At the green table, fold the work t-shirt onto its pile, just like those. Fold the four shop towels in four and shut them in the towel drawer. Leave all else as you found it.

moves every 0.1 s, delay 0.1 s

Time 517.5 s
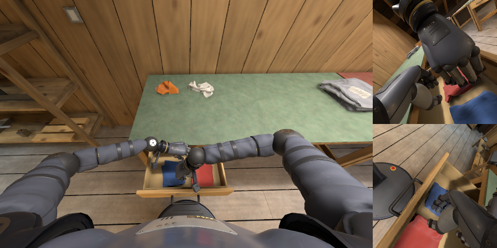C552 R502662298529596500404529501024t515527624i521567625m504566626r488567621l472569609e588589303 L495662323532595502405532496024t515473624i521434625m504434625r488433622l473431609e394593288 E500552

R521466505500507514500 L475463500499492507500e474455508
R523469506500508513500 L474467500498491505500e475460501
R524473509501510513500 L473471501498490503500
R525476512501511512500 L472475502499490501500
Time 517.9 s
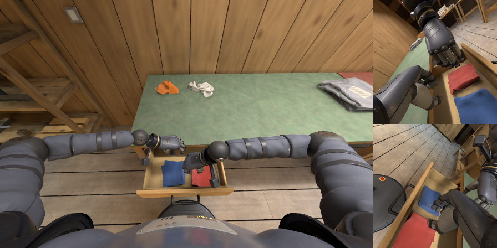C552 R509650300512599499401512510024t515527624i521567625m504566626r488567621l472569609e603583297 L486649323524597504404525485024t515473624i521434625m504434625r488433622l473431609e385579290 E500552

R525478514502511512500 L471478505500489500500
R524479518502512511500 L472480508500488500500
R523481522502513510500 L473482511499488500500
R523482525503513509500 L474483514500487500500
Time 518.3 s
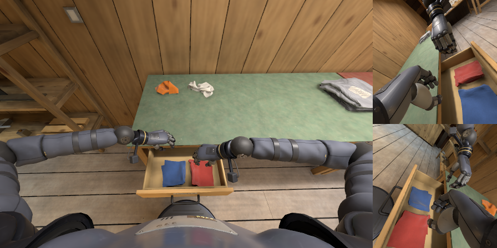C551 R520640308493600502405493530024t515527624i521567625m504566626r488567621l472569609e621574281 L472639327523597508409524467024t515473624i521434625m504434625r488433622l473431609e374570280 E500552

R523484527504513509500 L474484516500487499500
R523486529504514508500 L474486518500486499500
R523487531503514507500 L475487520501486499500
R522488533503514507500 L477489521501486499500
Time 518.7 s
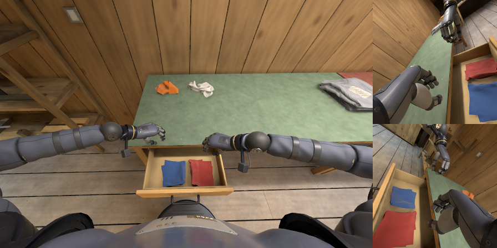C551 R529633321482598509414480547024t515527624i521567625m504566626r488567621l472569609e628569272 L461633335522597513418526450024t515473624i521434625m504434625r488433622l473431609e369566273 E500552

R522490536504515506500 L477491522501485498500
R522492537504515505500 L477492523502484498500
R522494537504515504500 L478494524502484498500
R521494538504516503500e499503499 L479495524502485498500
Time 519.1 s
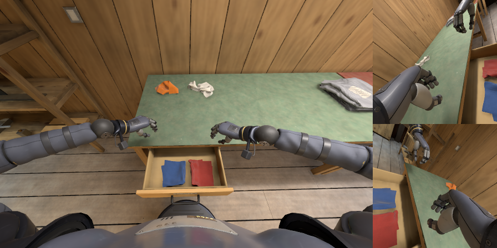C552 R537630334478596518426471561024t515527624i521567625m504566626r488567621l472569609e629568268 L453629343521596519430529435024t515473624i521434625m504434625r488433622l473431609e367566269 E500552

R518496536503515503500 L481497523502486498500
R515498532502512502500 L484498520503488498500
R512500523501509501500 L489500515502490499500
R509499516502507500500 L493499510502493499500
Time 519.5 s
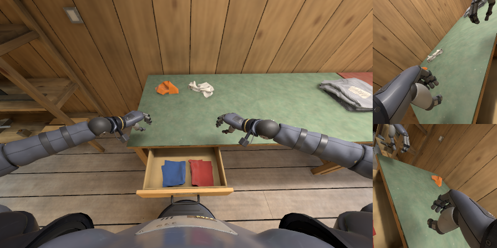C552 R545629349478594525441467573024t515527624i521567625m504566626r488567621l472569609e629571268 L445628352520594526444533424024t515473624i521434625m504434625r488433622l473431609e367569267 E500552

R504499508 L496499505
hold
R500500500500500500500
hold
R500501498
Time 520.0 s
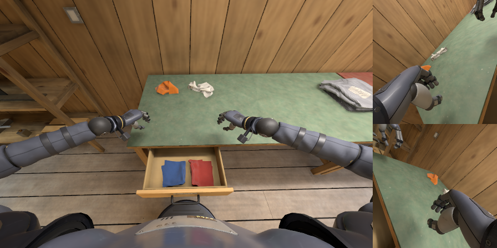C552 R546628352479594528444466575024t515527624i521567625m504566626r488567621l472569609e628572269 L444628354519594528448534422024t515473624i521434625m504434625r488433622l473431609e368571267 E500552

R498500492499497499500 L502501495499503501500
R495500484498494498500 L505501489499506501500
R491500475496490497500 L508501484498510501500
R489502468495487496500 L510502480498513502500
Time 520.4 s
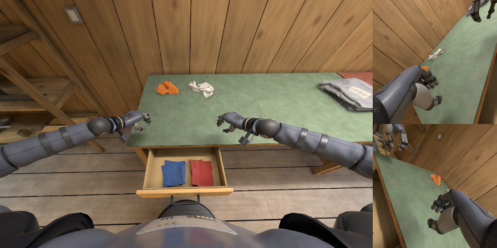C552 R545629347480595524439468573024t515527624i521567625m504566626r488567621l472569609e629571268 L445629351520594526443533425024t515473624i521434625m504434625r488433622l473431609e367569267 E500552

R488502466496486496500 L511502479498514502500
R487504466496486496500 L512504478498514502500
R486506466496486495500 L515505479498514502500
R485507467496486495500 L517507480498514502500
